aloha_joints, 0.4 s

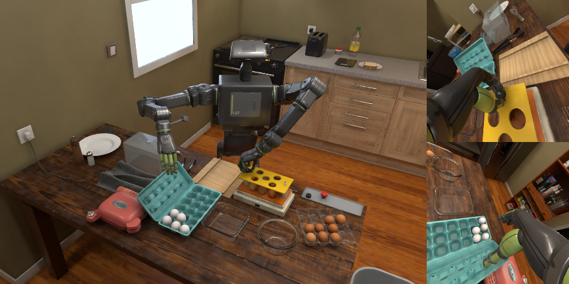R joints 79 69 -62 98 -98 71 -169, 523 -351 1055, 0 1 -100, 96 30 0, 96, tips 15 -12 123, 21 106 124, 4 106 125, -13 107 122, -28 104 102. L joints 122 13 -146 109 7 20 83, 376 2 921, 1 -2 -100, 18 98 -1, 18, tips 16 -29 124, 23 -64 125, 6 -61 125, -10 -43 56, -22 -42 51. Torso joints 422. Base. Camera 1746 -165 1910, -86 0 -52, -1 100 1
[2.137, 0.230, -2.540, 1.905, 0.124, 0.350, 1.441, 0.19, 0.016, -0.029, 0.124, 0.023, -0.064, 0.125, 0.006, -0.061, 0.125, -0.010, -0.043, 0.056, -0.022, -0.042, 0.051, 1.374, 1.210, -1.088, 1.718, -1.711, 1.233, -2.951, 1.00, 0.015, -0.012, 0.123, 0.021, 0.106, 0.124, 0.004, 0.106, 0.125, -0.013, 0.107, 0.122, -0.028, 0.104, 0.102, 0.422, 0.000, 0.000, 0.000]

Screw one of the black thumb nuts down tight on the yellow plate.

[1.915, 0.230, -2.267, 1.596, -0.383, 0.969, 1.352, 0.03, 0.015, -0.053, 0.115, 0.021, -0.049, 0.120, 0.006, -0.052, 0.120, -0.010, -0.043, 0.056, -0.021, -0.041, 0.051, 1.377, 1.211, -1.086, 1.720, -1.709, 1.237, -2.950, 1.00, 0.015, -0.012, 0.123, 0.021, 0.106, 0.124, 0.004, 0.106, 0.125, -0.013, 0.107, 0.122, -0.028, 0.104, 0.102, 0.421, 0.000, 0.000, 0.000]
